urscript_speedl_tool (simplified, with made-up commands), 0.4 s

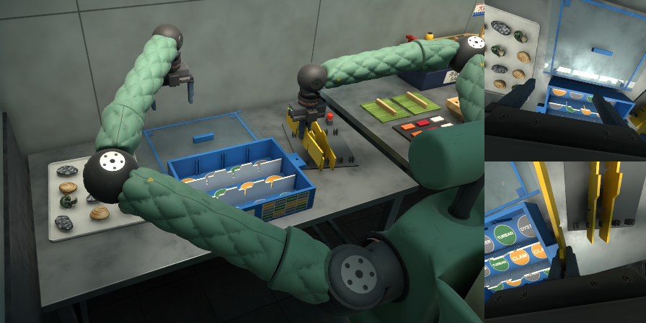R 232 774 1153, 1 100 0, 95 -1 30, 5. L -198 676 1170, 0 100 0, 91 0 41, 110. Base. Camera 929, 2 61 79, 100 -4 0

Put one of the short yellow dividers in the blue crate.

right: speedl(in_tool([-0.076, -0.216, 0.017, 0.01, 0.01, -0.16]), a=5)
right: rq_move(255)
left: speedl(in_tool([0.000, 0.000, 0.000, 0.00, 0.00, 0.00]), a=5)
left: rq_move(0)
set_base([0.000, 0.000, 0.000])
